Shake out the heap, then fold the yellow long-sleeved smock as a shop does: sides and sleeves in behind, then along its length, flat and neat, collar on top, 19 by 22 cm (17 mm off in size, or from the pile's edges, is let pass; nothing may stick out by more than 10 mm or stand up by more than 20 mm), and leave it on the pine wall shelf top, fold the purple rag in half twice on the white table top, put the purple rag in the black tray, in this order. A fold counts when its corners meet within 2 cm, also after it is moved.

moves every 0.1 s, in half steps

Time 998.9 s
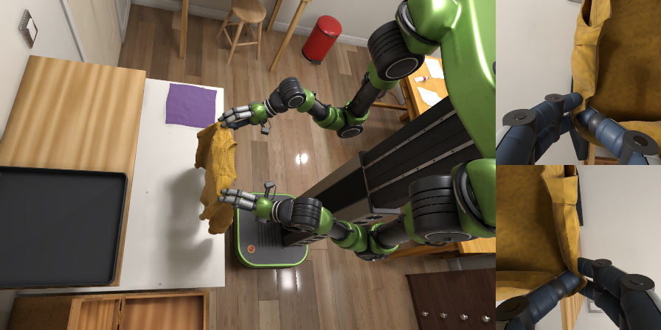C562 R538698376407516466483401500000t500493645i512504647m488504647e662711404 L540698314405516528516599501000t500505646i512496647m488494647e665711288

R554536500 L554538500
R554536500 L554538500
R554536502 L554536500499500498500
R554536502501500498500 L554536502
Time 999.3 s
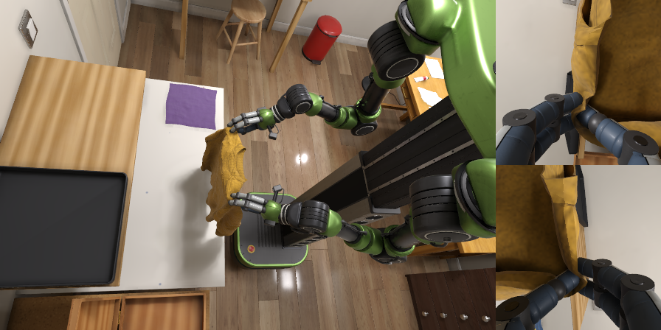C562 R547704376407516466483401500000t500493645i512504647m488504647e674707406 L549704314405516528517599501000t500505646i512496647m488494647e678707285

R554538502 L554536502499500496500
R554538502 L554538502
R552538502499500498500 L552538502
R552538502499500496500 L552538502499500498500
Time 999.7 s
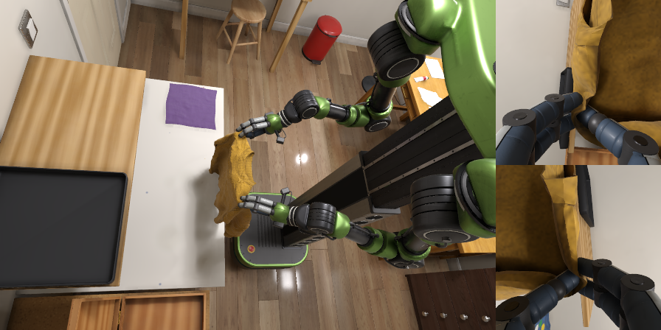C562 R555710376407517466482402499000t500493645i512504647m488504647e686701409 L557710314405517528518598500000t500505646i512496647m488494647e688701282

R551540503 L552540500
R551540503501500496500 L550540501501500496500
R549542503 L548542501
R546542502501498496500 L544542502501500496500
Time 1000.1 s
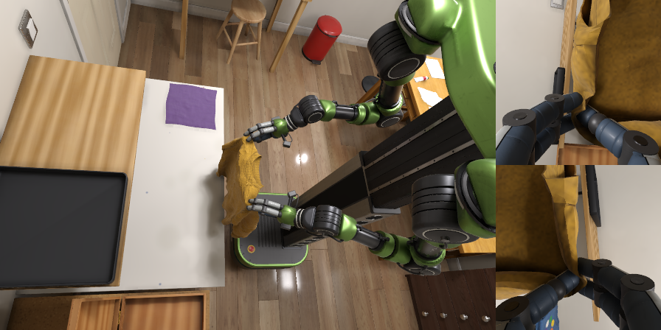C562 R564717377408519466480402499000t500493645i512504647m488504647e695695412 L566717315406519528520598501000t500505646i512496647m488494647e697695277

R542544503 L542544503501500496500
R540546501500500494500 L542546501500500492500
R540548501501500489500 L542548501499500490500
R540550501501500487500 L540548501501500487500
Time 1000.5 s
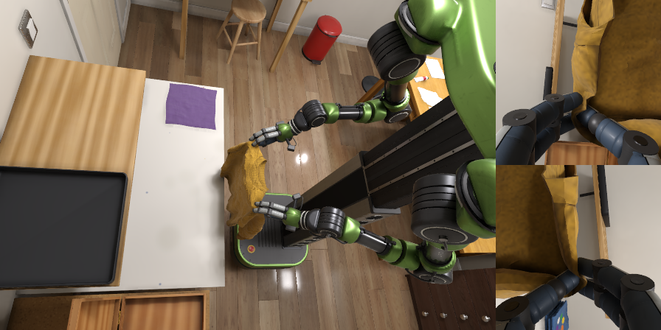C562 R571725377409523466476403499000t500493645i512504647m488504647e700690415 L573725315407523528524597501000t500505646i512496647m488494647e701691271

R540550501500500485500 L538550502500500485500
R538552502500500485500 L535554501500500485500
R534554501500500485500 L534554501500500485500
R528556503500500485500 L529556500500500485500
